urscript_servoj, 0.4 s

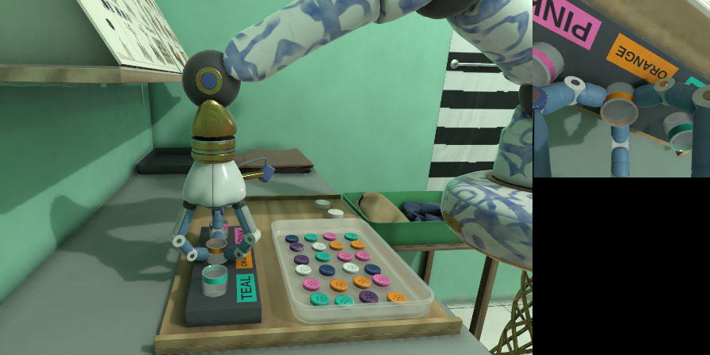R joints -25 60 -21 63 20 60 -92, 641 152 839, 0 0 -100, -10 100 0, 27, tips 0 -23 132, 18 10 132, -18 9 132. Torso joints 524. Base. Camera 570 592 1092, 0 -96 -28, -100 0 2
servoj([-0.4401, 1.0492, -0.3604, 1.1022, 0.3568, 1.0483, -1.5994])
rq_move(207)
set_thumb([0.000, -0.023, 0.132])
set_index([0.018, 0.010, 0.132])
set_middle([-0.018, 0.009, 0.132])
set_torso([0.524])
set_base([0.000, 0.000, 0.0000])

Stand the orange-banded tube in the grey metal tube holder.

servoj([-0.4400, 1.0503, -0.3601, 1.1028, 0.3570, 1.0473, -1.5998])
rq_move(194)
set_thumb([0.000, -0.027, 0.132])
set_index([0.021, 0.011, 0.132])
set_middle([-0.021, 0.011, 0.132])
set_base([0.000, 0.000, -0.0001])
